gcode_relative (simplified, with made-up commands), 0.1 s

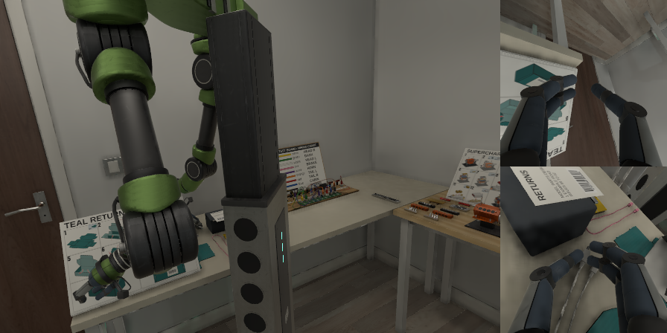R 326 -362 44, -81 9 -58, -17 90 39, 5, tips 0 -9 145, 12 17 147, -12 11 145. L 323 232 123, 69 6 -72, 17 96 24, 21, tips 0 20 145, 12 -18 146, -12 -19 147. Base. Camera -341 666 604, 33 -92 -23, -94 -32 -9

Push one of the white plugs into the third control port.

T1 G91 G1 X1.7 Y0.7 Z-0.4 A0.6 B-2.7 C-3.1 S0.0
T2 G91 G1 X0.0 Y0.0 Z0.0 A0.0 B0.0 C0.0 S21.2
